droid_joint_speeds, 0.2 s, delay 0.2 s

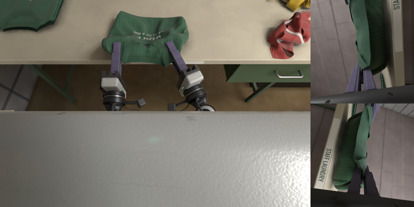R joints 22 37 -71 106 -82 -46 21, 518 -50 908, 90 40 16, -18 0 98, 8. L joints 32 35 -88 106 -69 -82 17, 516 129 908, 98 1 18, 18 0 -98, 6. Torso joints 355. Base. Head 0 66. Camera 130 0 1301, 41 0 -91, 0 -100 0

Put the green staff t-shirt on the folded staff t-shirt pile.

[0.09, 0.07, 0.17, 0.31, 0.67, 0.17, -0.51, 0.95, 0.13, 0.09, 0.17, 0.34, 0.39, 0.12, -0.34, 0.96, 0.000, 0.000, 0.000, 0.00, 0.00, 0.00]
